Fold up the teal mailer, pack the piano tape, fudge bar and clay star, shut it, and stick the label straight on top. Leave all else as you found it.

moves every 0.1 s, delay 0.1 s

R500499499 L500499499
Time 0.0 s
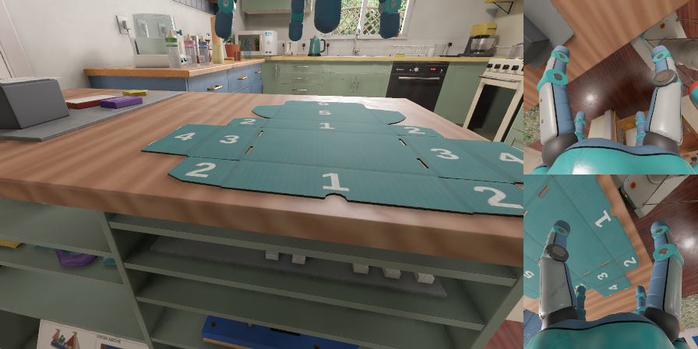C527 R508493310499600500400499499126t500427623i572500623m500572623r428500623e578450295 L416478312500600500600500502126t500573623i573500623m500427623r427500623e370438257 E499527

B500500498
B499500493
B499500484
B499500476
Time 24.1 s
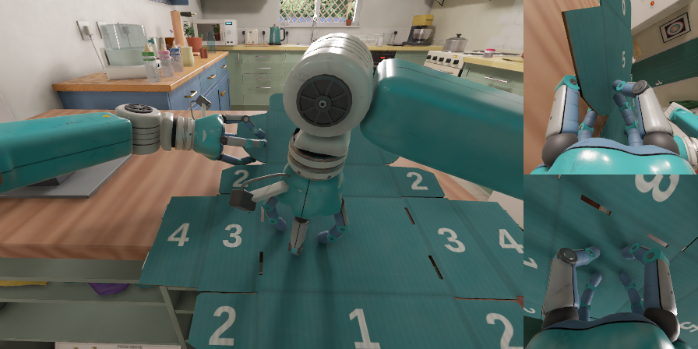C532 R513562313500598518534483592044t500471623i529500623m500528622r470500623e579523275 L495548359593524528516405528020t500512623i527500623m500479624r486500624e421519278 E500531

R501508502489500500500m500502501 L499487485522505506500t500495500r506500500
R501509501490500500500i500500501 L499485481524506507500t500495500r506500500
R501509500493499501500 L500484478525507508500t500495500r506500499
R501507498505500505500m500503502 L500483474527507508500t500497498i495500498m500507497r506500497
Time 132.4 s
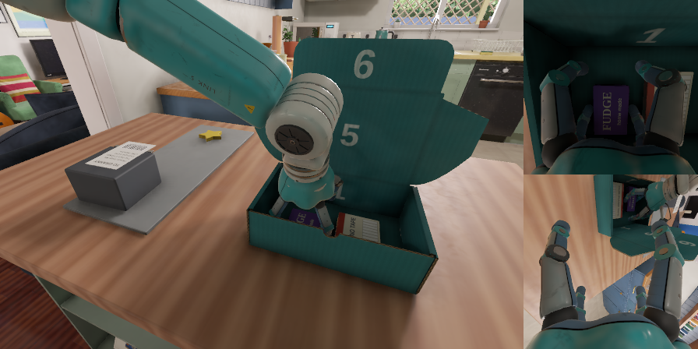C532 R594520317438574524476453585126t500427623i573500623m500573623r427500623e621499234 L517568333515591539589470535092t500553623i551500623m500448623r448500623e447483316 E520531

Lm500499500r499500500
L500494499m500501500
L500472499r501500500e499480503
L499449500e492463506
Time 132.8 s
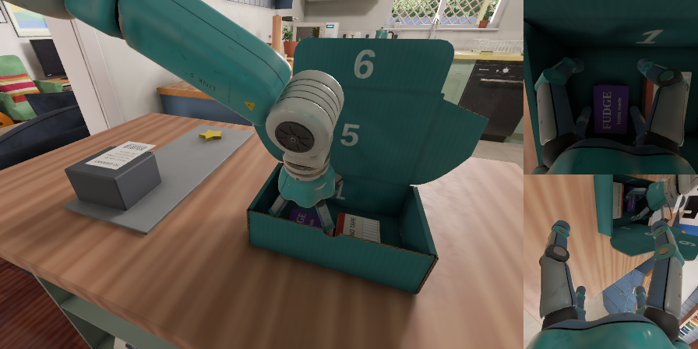C532 R594520317438574524476453585126t500427623i573500623m500573623r427500623e621499234 L517567333515591539589470535095t500554623i554500623m500446623r446500623e447483316 E520531

L495439499501500500500e487458505
Re500496499 L486443499502500500500e480462504
Re500501500 L467462501506498498500e466472504
L447487500508497498500
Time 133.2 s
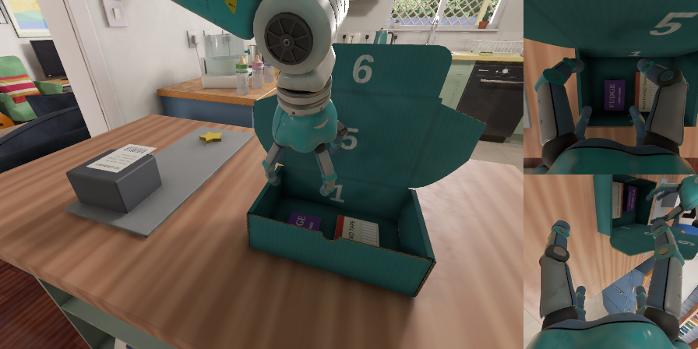C532 R594521317438574524476453585126t500427623i573500623m500573623r427500623e621499234 L513544333516589542588468534095t500554623i554500623m500446623r446500623e441467319 E520531

L440498503510497497500
L439502506510497497500
L442505514510497497500e448504492
L447505526510497497500e451503489
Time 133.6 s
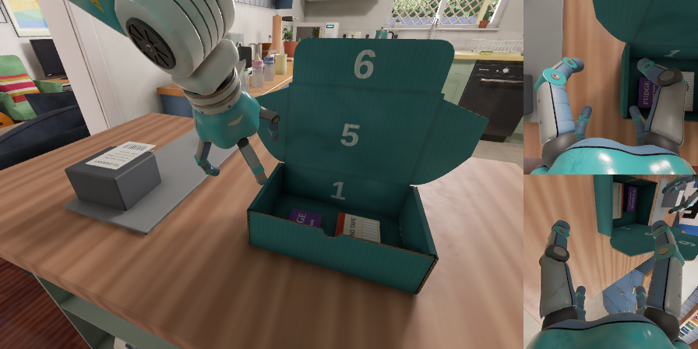C532 R594519317438574524476453585126t500427623i573500623m500573623r427500623e621499235 L484542337518580557585458533095t500554623i554500623m500446623r446500623e413463317 E520531

L456504539510497497500e461502489
L466503548509497497500
L475504553508497498500
L481503558507498498500
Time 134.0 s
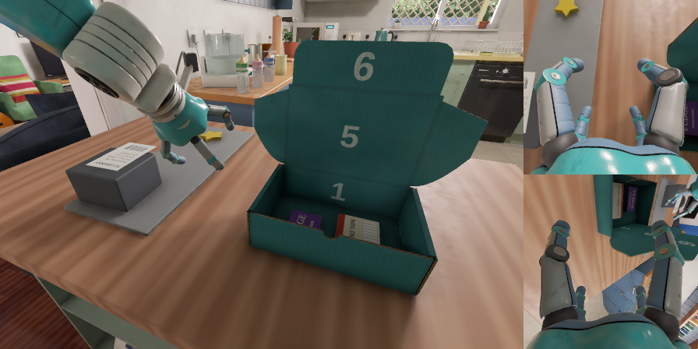C532 R594521317438574524476453585126t500427623i573500623m500573623r427500623e621500234 L469545354518572567582451530095t500554623i554500623m500446623r446500623e402465314 E520531

L485502560506498498500e502505501
L485501559506498498500
L487501559507498498500
L486502559507498498500
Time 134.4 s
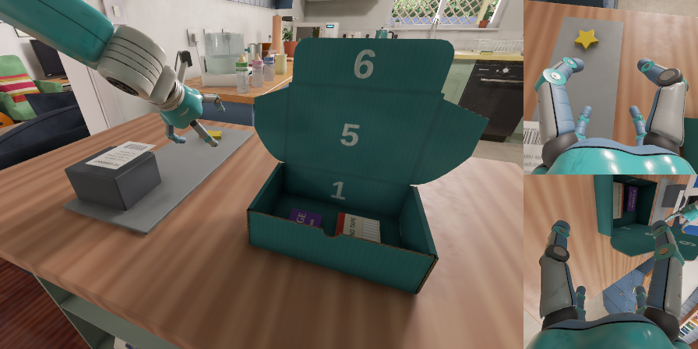C532 R594520317438574524476453585126t500427623i573500623m500573623r427500623e621499234 L462545380518565574580446528095t500554623i554500623m500446623r446500623e401467314 E520531

L486502559506498498500e518516506
L487502555506498498500e522516506
L492500533
L497499510
